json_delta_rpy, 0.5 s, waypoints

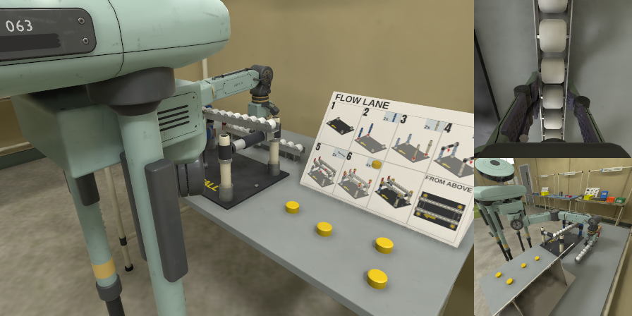R 817 279 38, 0 0 -100, 100 -4 0, 33. Base. Camera -71 -458 485, 65 63 -42, 69 -72 -2

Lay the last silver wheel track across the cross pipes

{"arm": {"position": {"x": -0.6, "y": 0.5, "z": 17.5}, "grip": 0.00}}
